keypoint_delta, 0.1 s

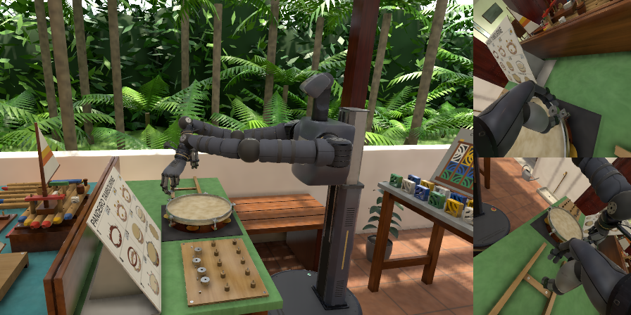R -202 453 1513, 0 100 0, 37 0 -93, 38, tips 15 20 124, 24 73 125, 6 73 125, -10 40 66, -22 39 59. L -262 489 1239, 0 100 0, 45 0 89, 16, tips 15 -31 124, 24 -61 124, 6 -64 125, -10 -43 56, -22 -42 51. Base. Camera 581, 1 26 97, 100 -4 0

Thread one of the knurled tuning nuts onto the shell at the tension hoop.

R500500500502500496499500504t500500500i500499500m500500500r500500500l500500500 L500500500493500486507500514t501491497i499503499m500505498r500500500l500500500 B500500500
